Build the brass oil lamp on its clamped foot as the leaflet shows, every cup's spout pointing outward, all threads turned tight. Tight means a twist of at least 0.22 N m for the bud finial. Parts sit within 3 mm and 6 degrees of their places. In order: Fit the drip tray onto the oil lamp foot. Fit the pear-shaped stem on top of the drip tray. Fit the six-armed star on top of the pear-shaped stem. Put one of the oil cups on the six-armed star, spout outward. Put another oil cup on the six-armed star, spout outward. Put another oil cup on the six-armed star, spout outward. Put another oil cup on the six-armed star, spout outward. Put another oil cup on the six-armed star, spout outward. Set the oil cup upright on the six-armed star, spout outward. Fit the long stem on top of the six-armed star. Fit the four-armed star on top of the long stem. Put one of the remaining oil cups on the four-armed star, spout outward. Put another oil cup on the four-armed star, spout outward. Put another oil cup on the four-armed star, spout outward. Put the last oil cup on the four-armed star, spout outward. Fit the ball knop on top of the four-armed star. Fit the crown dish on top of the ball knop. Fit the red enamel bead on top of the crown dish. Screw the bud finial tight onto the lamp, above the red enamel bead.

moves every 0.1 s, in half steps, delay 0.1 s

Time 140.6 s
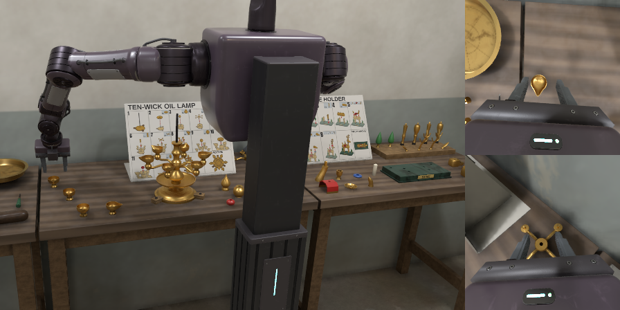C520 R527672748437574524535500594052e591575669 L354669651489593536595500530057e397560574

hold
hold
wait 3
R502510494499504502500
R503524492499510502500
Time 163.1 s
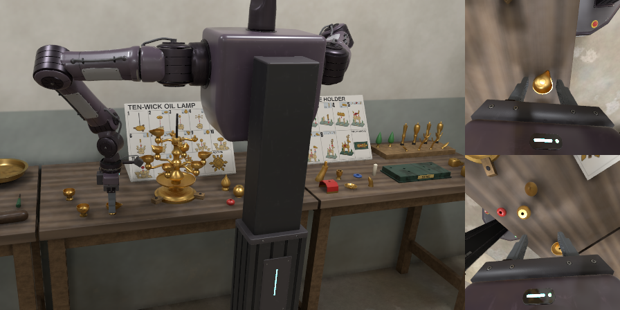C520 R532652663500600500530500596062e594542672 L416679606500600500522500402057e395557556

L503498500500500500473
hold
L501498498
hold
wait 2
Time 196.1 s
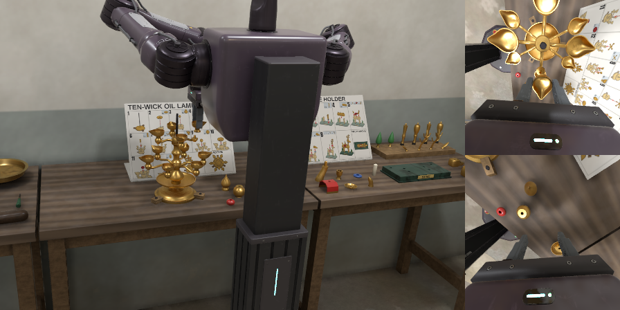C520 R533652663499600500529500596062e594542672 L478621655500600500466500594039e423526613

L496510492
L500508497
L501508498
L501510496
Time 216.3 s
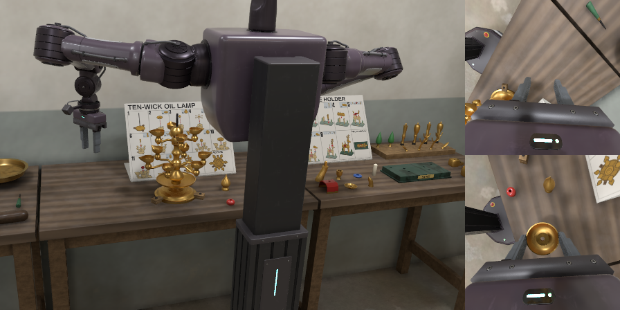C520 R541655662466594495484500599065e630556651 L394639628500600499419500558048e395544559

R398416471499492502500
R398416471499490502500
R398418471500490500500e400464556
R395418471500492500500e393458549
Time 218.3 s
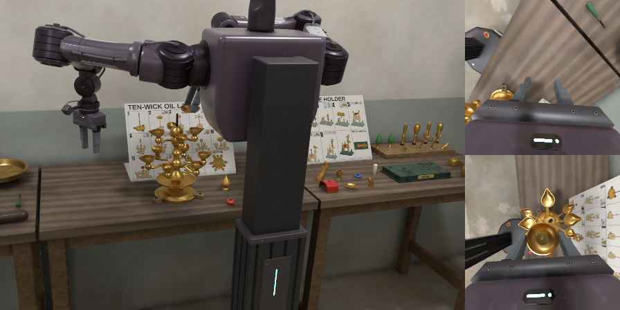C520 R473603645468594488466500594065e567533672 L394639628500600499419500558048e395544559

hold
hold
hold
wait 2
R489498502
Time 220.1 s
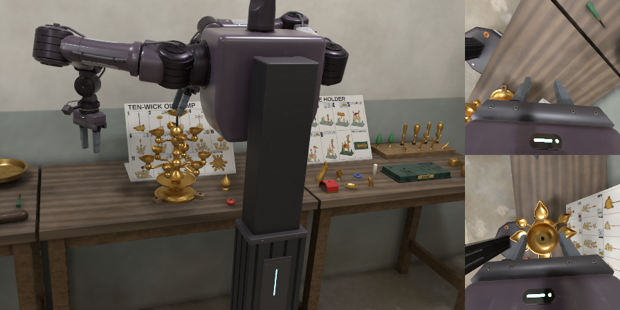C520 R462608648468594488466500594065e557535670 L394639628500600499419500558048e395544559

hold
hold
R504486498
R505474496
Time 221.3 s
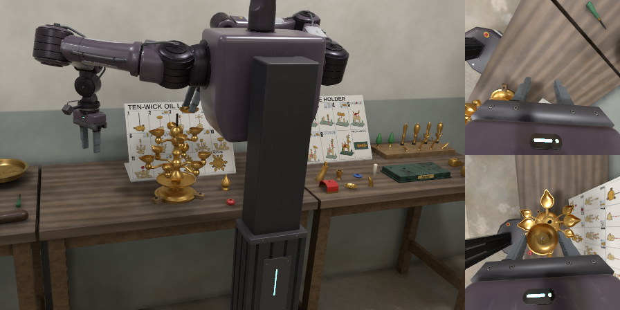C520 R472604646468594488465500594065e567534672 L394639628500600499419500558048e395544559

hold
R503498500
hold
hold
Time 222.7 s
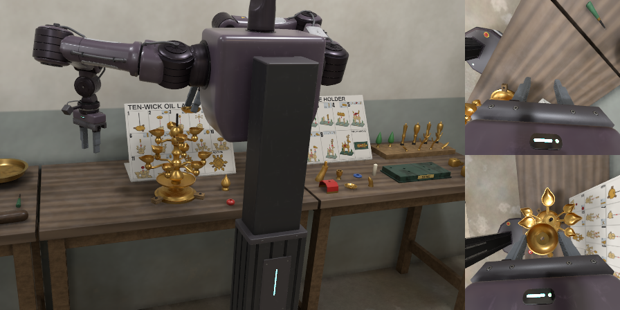C520 R473603646468594488465500594065e567534672 L394639628500600499419500558048e395544559

R459500505508500503500
R454502506509500504500
R465502504508500506500
R482504502505500504500
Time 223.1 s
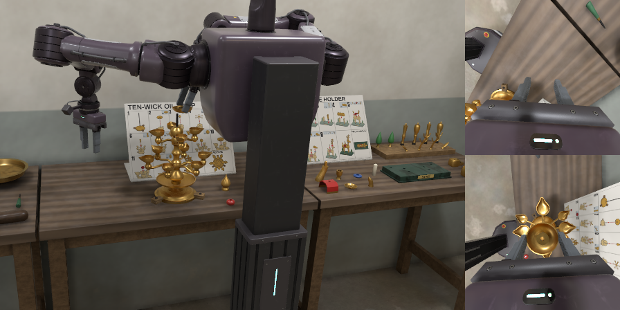C520 R465604647466594493465494594065e560533671 L394639628500600499419500558048e395544559

R496506499
R503506500
R504506498
R504506498
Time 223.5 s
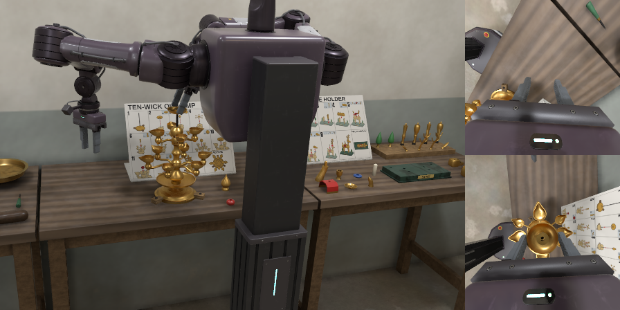C520 R462606648465593495465492593065e558534670 L394639628500600499419500558048e395544559

R504508498
R503508500
R503504500
hold
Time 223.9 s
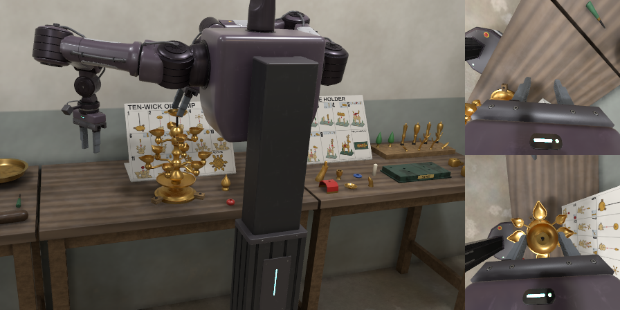C520 R462608648465593495465492593065e558535671 L394639628500600499419500558048e395544559

hold
R504508498
R504518498
R502526497502500501500
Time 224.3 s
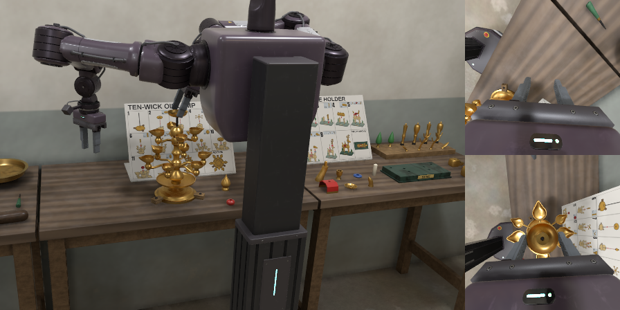C520 R462609648465593495465492593065e558535671 L394639628500600499419500558048e395544559

R502530497
R503524500
R504516498
R504512498
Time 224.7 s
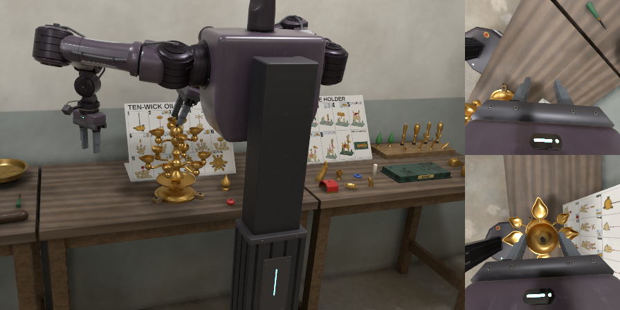C520 R462615648464593495465491593065e557538671 L394639628500600499419500558048e395544559

R504508498
R503504500
hold
hold
R503500500500500500512
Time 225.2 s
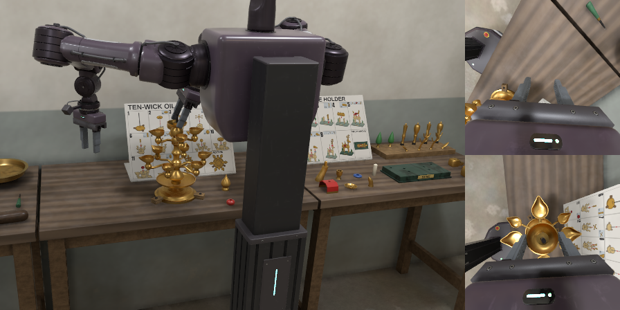C520 R462617648464593495465491593065e557540671 L394639628500600500419500558048e395544559

hold
hold
hold
hold
hold
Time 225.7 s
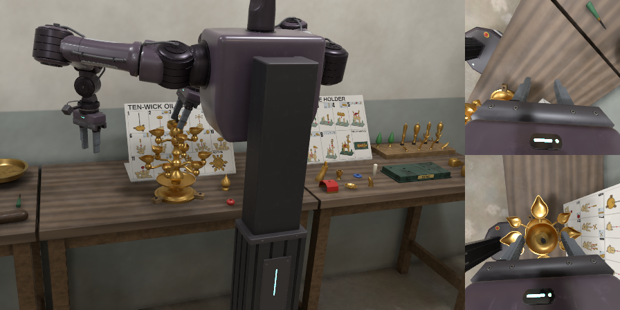C520 R462617648464593495465491593077e557540671 L394639628500600499419500558048e395544559

R507490497
R511476498
R524470495
R540476489500498500500
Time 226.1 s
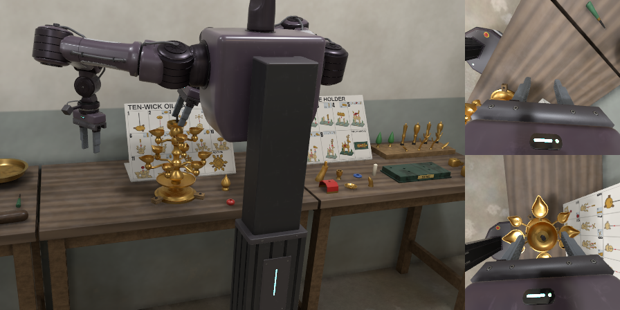C520 R463614648464593495465491593077e558539671 L394639628500600499419500558048e395544559

R562490478498496499500e543492506
R586506466497492498500e565498510
R600528461497490498473
R604552462497488498500
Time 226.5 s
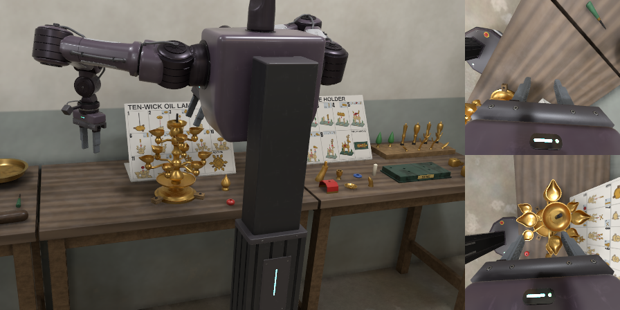C520 R478614642465594493461493592077e569537673 L394639628500600499419500558048e395544559

R596572466496488499500
R582590475496488499500
R568604485497488498500
R556612491498488496500
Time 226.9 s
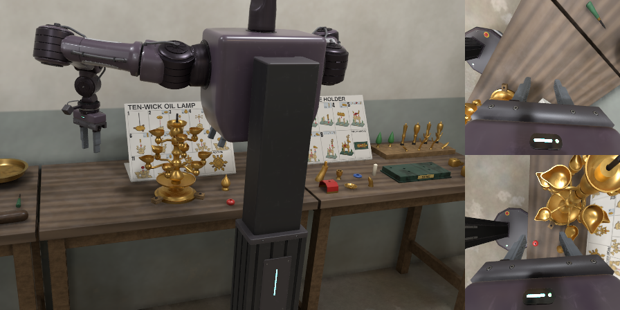C520 R498631636467594487453496588061e585546674 L394639628500600500419500558048e395544559

R548614495497490498500
R545616496497490498500e520554492
R543612499498490499500
R534600500498492499500
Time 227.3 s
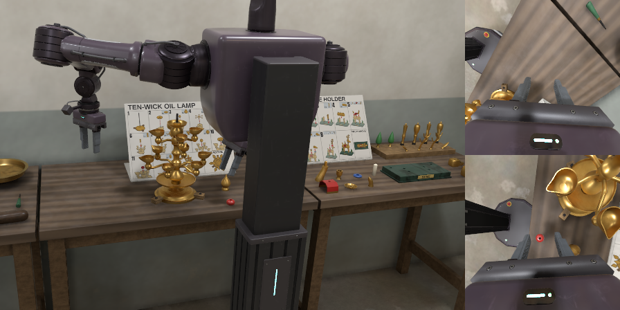C520 R508657635471594482445499584050e591560673 L394639628500600499419500558048e395544559

R524578500498494499500
R513554499
R507532500
hold
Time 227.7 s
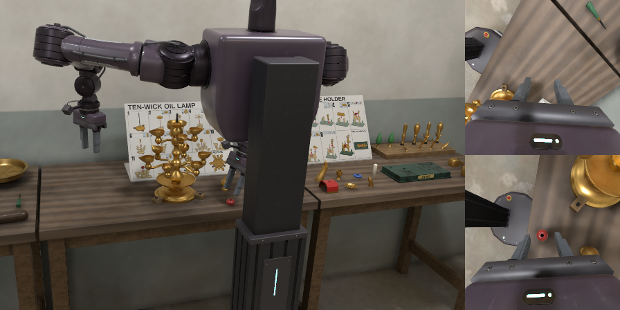C520 R512673635472594480442500582050e592568671 L394639628500600499419500558048e395544559

hold
R501498498
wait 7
R501500498
hold
hold
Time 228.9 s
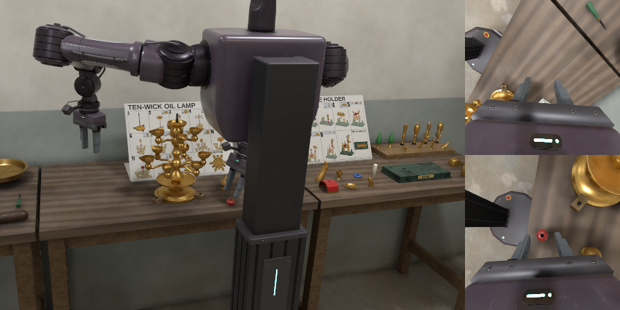C520 R512674635472594480443500582050e592569671 L394639628500600499419500558048e395544559

R501498498
hold
R501500498
R501512498500498500500
R502524497
R504530495
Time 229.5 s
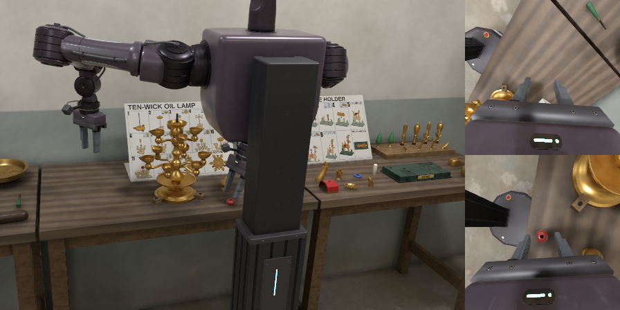C520 R512676635472594480442500581050e591570671 L394639628500600499419500558048e395544559

R502530497
R501524498
R502518501
hold
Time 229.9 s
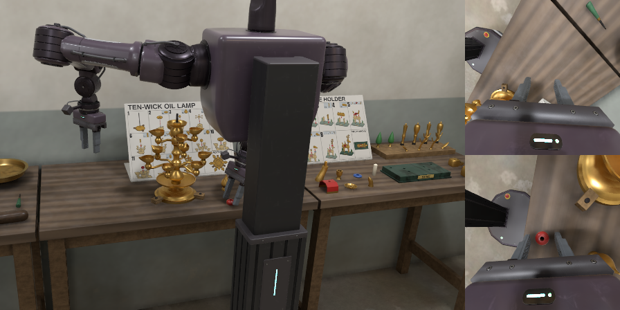C520 R512682635472594480442500581050e589574670 L394639628500600499419500558048e395544559

hold
hold
R501500498502500501473
hold
R504500498500500500500
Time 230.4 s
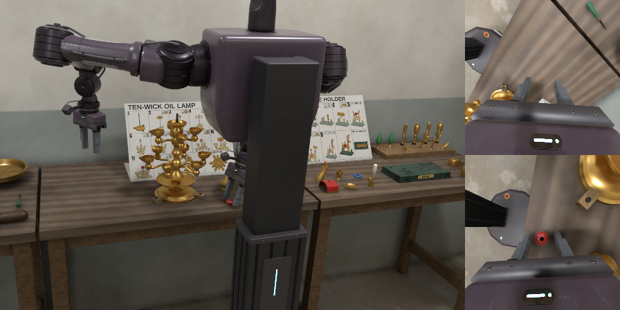C520 R511683635472594480442500581050e589574670 L394639628500600499419500558048e395544559

hold
hold
hold
hold
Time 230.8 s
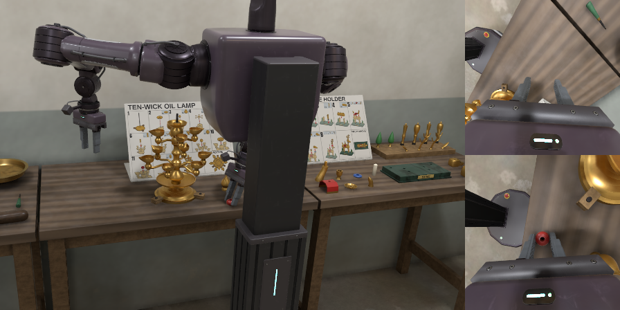C520 R512683634472594480442500581029e589574670 L394639628500600499419500558048e395544559

hold
R501500498500500500492
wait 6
R500484500
R500462500
R494436501
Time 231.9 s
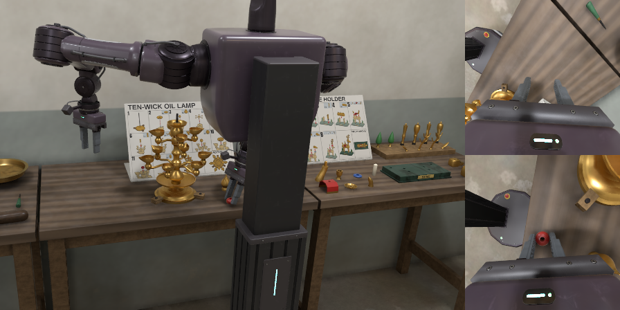C520 R511680635472594480442500581029e589574670 L394639628500600499419500558048e395544559

R486412502
R478394504500498500500e492440514
R471384506e489434515
R465380507e482434512
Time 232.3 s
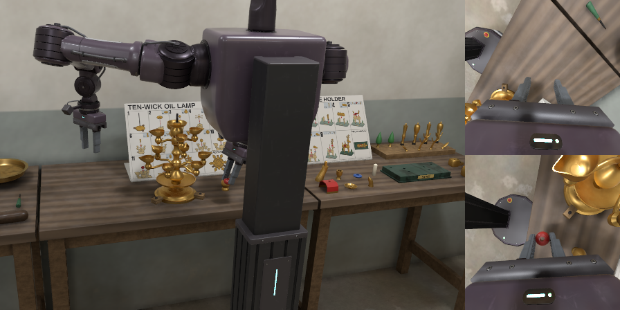C520 R507660636472594480441499581029e590564672 L394639628500600499419500558048e395544559

R463380508e479434509
R456384510499498502500
R449390515
R439396523
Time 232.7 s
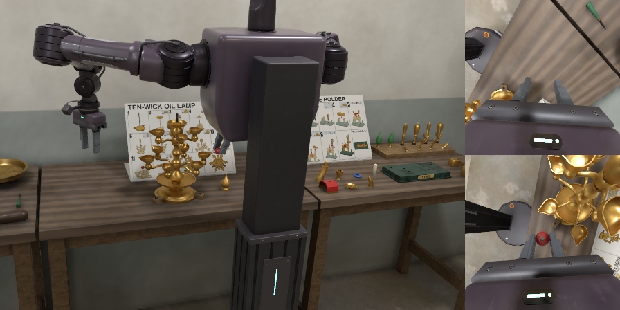C520 R498634638472594480441499581029e586550674 L394639628500600499419500558048e395544559

R429404530
R418414535
R412426540500502500500
R418440539
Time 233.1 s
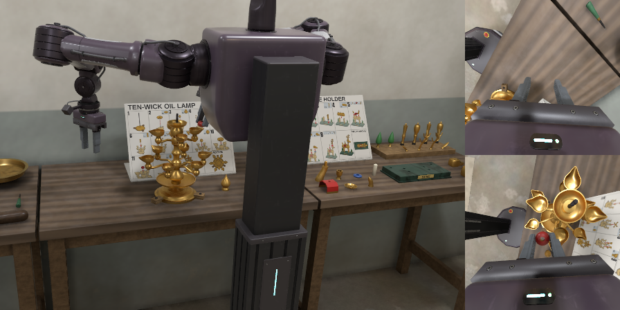C520 R481614645472594479441500581029e575539674 L394639628500600499419500558048e395544559

R428450535
R447464526
R468478517503502500500
R487490508
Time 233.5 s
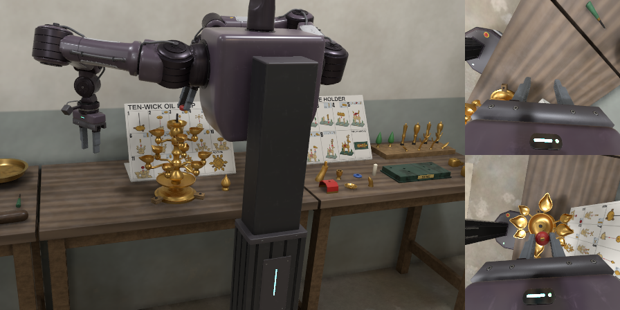C520 R466605653472594480442500581029e561533671 L394639628500600499419500558048e395544559

R499496502
hold
hold
hold
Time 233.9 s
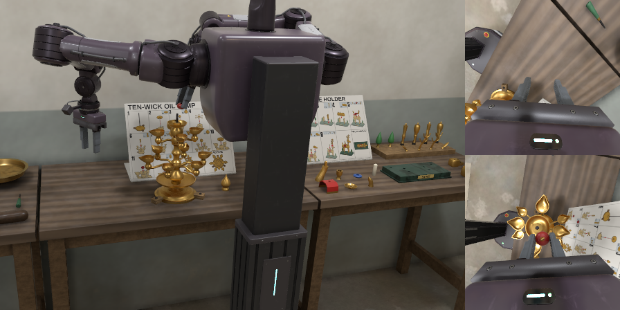C520 R465604653472594481442500582029e559532670 L394639628500600500419500558048e395544559

hold
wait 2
R500498490
R496500482499500502500
R490502476
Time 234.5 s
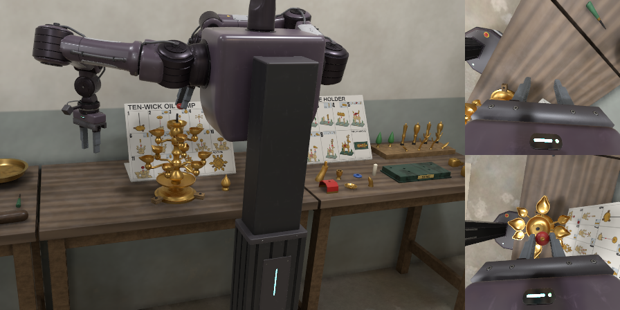C520 R464604652472594481442500582029e558532670 L394639628500600499419500558048e395544559

R491504474
R496506482
R498506489
R502506494
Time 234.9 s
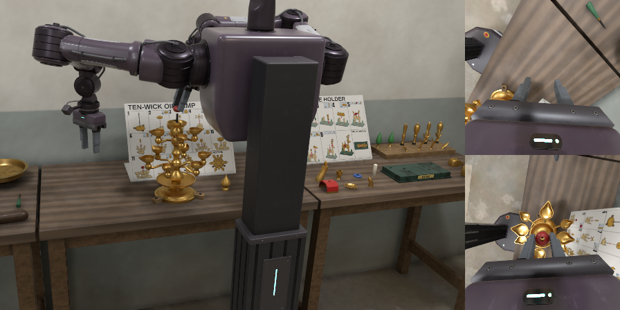C520 R462606648472594480442500581029e556533670 L394639628500600499419500558048e395544559

R504506498
R503506500
R503508500
R504510498
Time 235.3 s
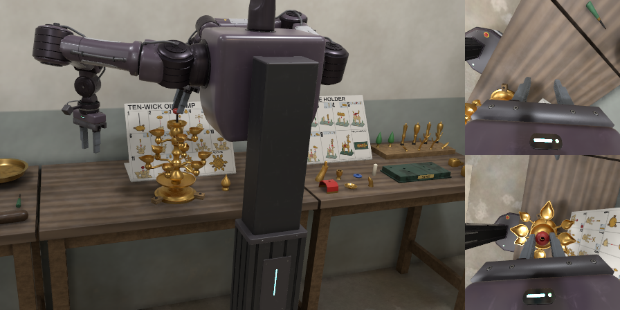C520 R462607647472594480442500582029e556534670 L394639628500600499419500558048e395544559

R504508498
R504504498
hold
hold
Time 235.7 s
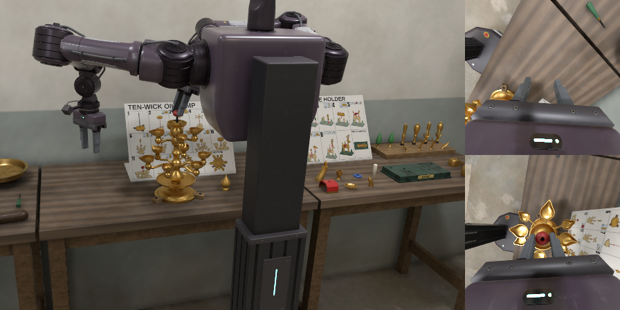C520 R462609647472594480442500582029e556535670 L394639628500600499419500558048e395544559

R503498500
R503500500
R504508498
R504516498
R503518500
R503516500
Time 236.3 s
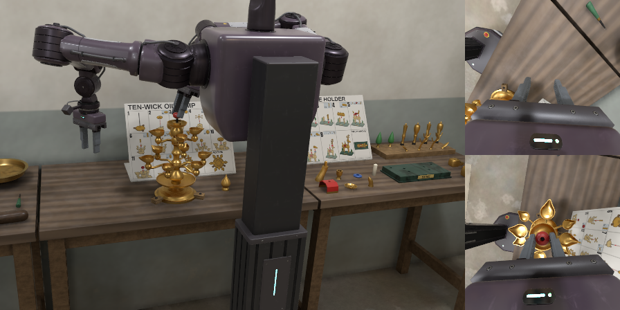C520 R462611647472594480442500582029e555536670 L394639628500600499419500558048e395544559

R503512500
R504510498
hold
hold
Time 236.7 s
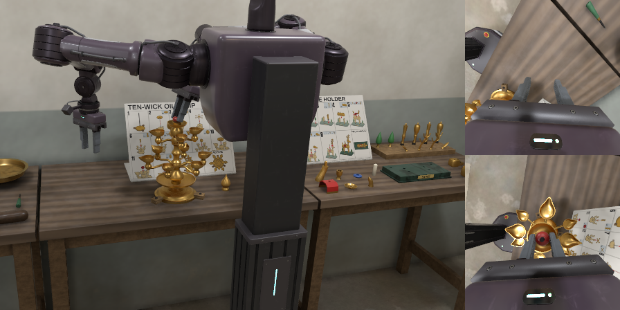C520 R462615648472594480442500582029e555538671 L394639628500600499419500558048e395544559

hold
hold
R501500498500500500510
hold
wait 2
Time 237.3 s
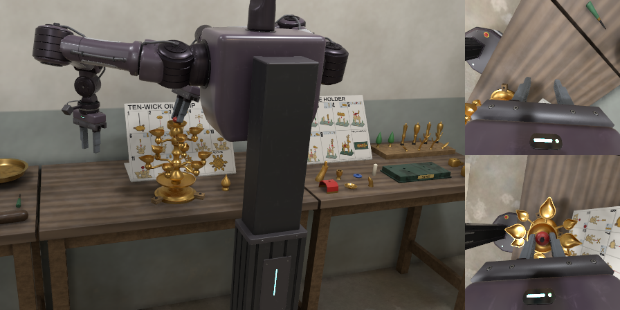C520 R462615648472594480442500582029e555538671 L394639628500600499419500558048e395544559

hold
hold
R507490500
R512474504
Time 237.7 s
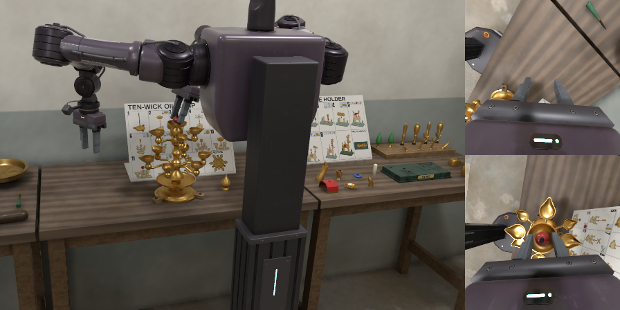C520 R462615648472594480442500581039e555538671 L394639628500600499419500558048e395544559

R523470509500498500500
R537480517502494497500
R557498526505488494500
R580520536507482490500e538484502
